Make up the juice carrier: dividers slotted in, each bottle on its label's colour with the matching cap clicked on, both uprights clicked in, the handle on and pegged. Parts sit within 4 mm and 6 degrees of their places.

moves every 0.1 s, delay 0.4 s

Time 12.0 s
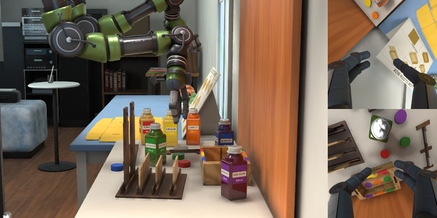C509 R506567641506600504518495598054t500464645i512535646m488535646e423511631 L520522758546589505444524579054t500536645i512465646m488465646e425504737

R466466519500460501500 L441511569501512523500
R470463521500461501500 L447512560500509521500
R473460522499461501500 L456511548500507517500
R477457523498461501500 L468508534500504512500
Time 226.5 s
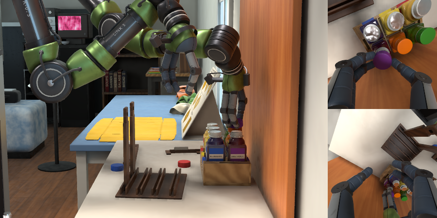C509 R508538566500600500438500578041t500470645i512528647m488529646e429534571 L548566604507599511552487584029t500525644i512478646m488479646e466504635

L499500501
L499503502501500500500
L499505502
L499506501
L499506501
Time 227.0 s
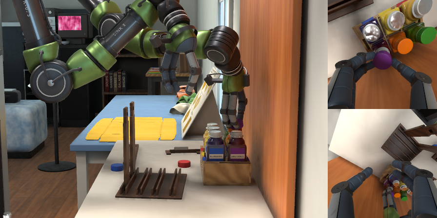C509 R509538566500600500438500578041t500470645i512528647m488529646e429534571 L548566604507599511552486584029t500525644i512478646m488479646e466504635

L499506501
L499505501
L500503503
L501502504
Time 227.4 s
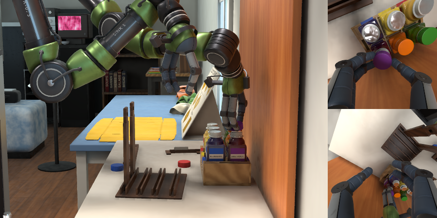C509 R509538566500600500438500578041t500470645i512528647m488529646e429534571 L548568604507599512552486584029t500525644i512478646m488479646e467503635

L501501505
L501500504t500482495m500517494
L500500504499500500500
L498500504497500501500
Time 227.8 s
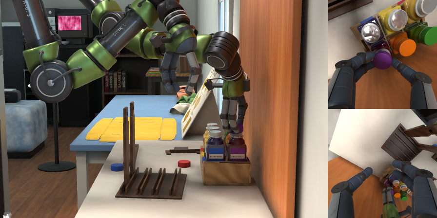C509 R509538566500600500438500578041t500470645i512528647m488529646e429534571 L548569604507599512552486584029t500525644i512478646m488479646e467503635

L498500504495500502500
L499500503494500503500
L502500502493500504500
L502500502492500505500
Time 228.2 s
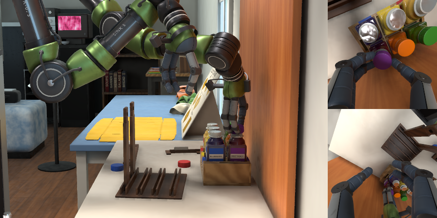C509 R509538566500600500438500578041t500470645i512528647m488529646e429534571 L549570605507599511552487584029t500525645i512478646m488479646e467503635

L501500502492500505500
L499501502492500505500
L498502502493500504500
L498503502494500504500
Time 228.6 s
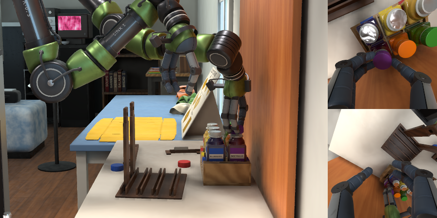C509 R509538566500600500438500578041t500470645i512528647m488529646e429534571 L549570605503600505552494585029t500525645i512478646m488479646e468504637

hold
L499501501
hold
L499500501499500500500
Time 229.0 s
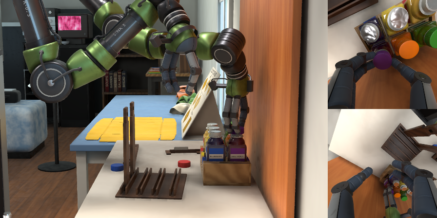C509 R509538566500600500438500578041t500470645i512528647m488529646e429534571 L549571605498600497552504585029t500525645i512478646m488479646e469504640

hold
hold
Lt500476491i500519493m500520492
L499501501t500472488i500523491m500523490
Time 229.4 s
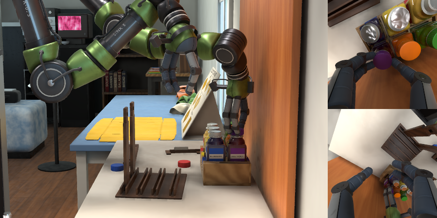C509 R509538566500600500438500578041t500470645i512528647m488529646e429534571 L549571605497600495552506585029t500525645i512478646m488479646e469504640

L499503501
L499505501t500472488
L499506501i500524490m500524490
L498507501
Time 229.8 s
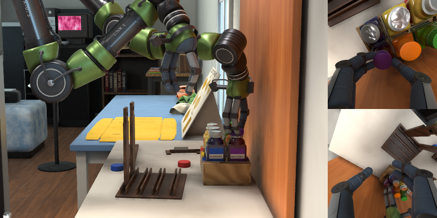C509 R509538566500600500438500578041t500470645i512528647m488529646e429534571 L549572605497600494552506585029t500525645i512479646m488479646e469505640

L498509501
L498511501
L498513501
L498515501t500471487i500523492m500523491
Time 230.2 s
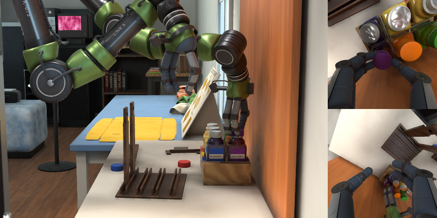C509 R508538566500600500438500578041t500470645i512528647m488529646e429534571 L549572605497600494552506585028t500524644i512479646m488479646e470504640

L498517501
L500500501500500500500
L499499501
hold
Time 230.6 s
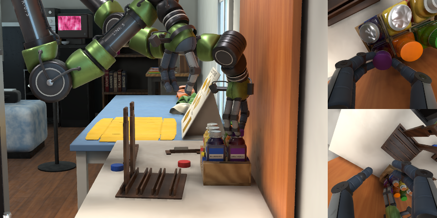C509 R508538566500600500438500578041t500470645i512528647m488529646e429534571 L549573605498600494552506585028t500524644i512479645m488480646e470503640

hold
hold
L497501501500500500500
L497501501
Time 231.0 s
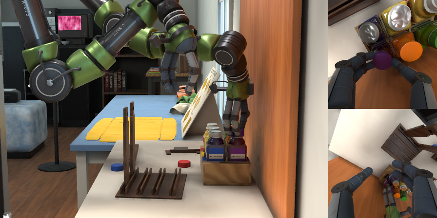C509 R509538566500600500438500578041t500470645i512528647m488529646e429534571 L550573605497600494552506585028t500524643i512478646m488479646e470504640

L497499501
L498496501
hold
hold
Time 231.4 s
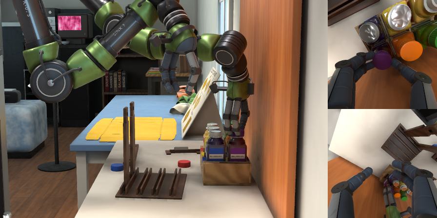C509 R508538566500600500438500578041t500470645i512528647m488529646e429534571 L549573605497600494552506585028t500524643i512478646m488479646e469504640

hold
hold
hold
hold
